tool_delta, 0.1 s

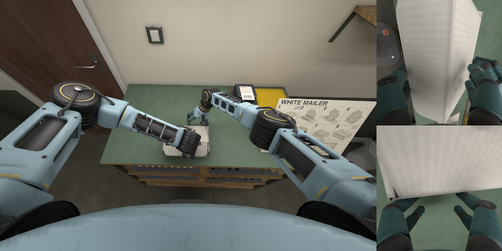R 41 667 425, -28 96 -7, -96 -28 1, 60, tips 19 -38 131, 19 38 132, -19 38 131, -19 -38 131. L 2 608 272, 1 93 38, 2 -38 92, 107, tips 18 61 132, 19 -62 131, -19 -62 131, -19 61 132. Base. Head 0 58. Camera 1573, 0 85 53, 100 0 0

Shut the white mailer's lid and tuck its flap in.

R501500501500500500501t500500500i500501500m500500500r500500500 L500514506503500500477t500496502i500510503m500510503r500491503 B500500500 E500500
